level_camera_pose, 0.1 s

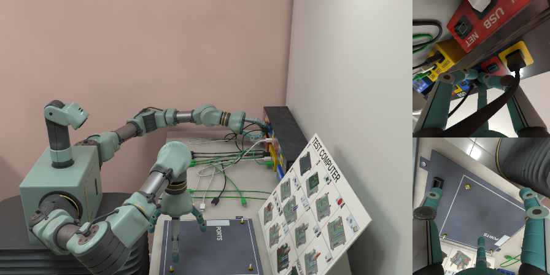R -81 722 960, 0 100 0, -2 0 100, 142, tips 0 -82 147, 71 41 147, -71 41 147. L 237 699 1647, 96 16 -24, 26 -13 96, 4, tips 0 1 142, 12 -8 143, -13 -4 144. Base. Camera 805, 0 41 91, 100 0 0
R480681490500600500498500600142t500500500i500500500m500500500 L559675662596516476526487596004t500500500i500500500m500500500 B500500500

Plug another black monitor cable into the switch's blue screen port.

R480680490500600500498500600142 L557675662596516476526487596005t500503500m498498500
